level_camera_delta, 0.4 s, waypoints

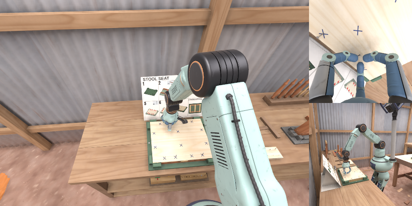R 92 722 459, 0 100 -1, -91 0 -42, 14, tips 0 -15 132, 13 8 132, -13 7 133. Base. Head -5 48. Camera 1564, 0 74 67, 100 0 0

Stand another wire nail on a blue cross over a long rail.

R501523502500500500501t500500499i500500500m500500500 B500500500
